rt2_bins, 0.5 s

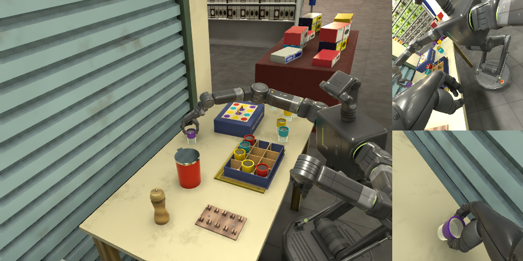R 709 -430 79, 0 0 -100, 96 -30 0, 50, tips 15 13 125, 24 78 126, 6 78 125, -10 40 62, -21 40 56. L 402 297 192, 0 0 -100, 47 88 0, 10, tips 14 -35 124, 24 -59 125, 6 -59 125, -10 -40 66, -22 -39 60. Base. Camera 869 1008 970, -11 -85 -52, -98 18 -8

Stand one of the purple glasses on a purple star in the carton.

0 128 128 154 127 130 128 163 128 128 128 128 128 128 128 128 128 128 129 126 127 128 126 128 128 128 128 128 128 229 128 128 128 128 128 128 128 128 128 128 128 128 128 128 128 128 128 128
